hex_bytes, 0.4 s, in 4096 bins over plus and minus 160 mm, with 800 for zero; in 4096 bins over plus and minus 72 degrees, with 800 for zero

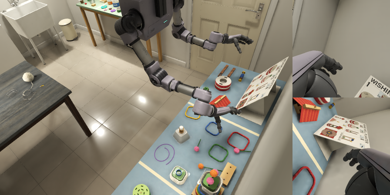R 341 959 645, 49 77 -42, 70 -6 71, 96, tips 15 -28 116, 28 121 114, 5 122 115, -18 122 112, -43 115 93. L 592 847 1191, 61 51 -60, -77 22 -60, 96, tips 15 12 123, 26 -105 124, 5 -106 125, -16 -106 122, -40 -102 103. Base. Camera 1151, -9 73 68, 99 13 0

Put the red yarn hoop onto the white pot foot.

800800800800800800000800800800800800800800800800800800800800800800800800800800800800000800800800800800800800800800800800800800800800A58B0F7CF
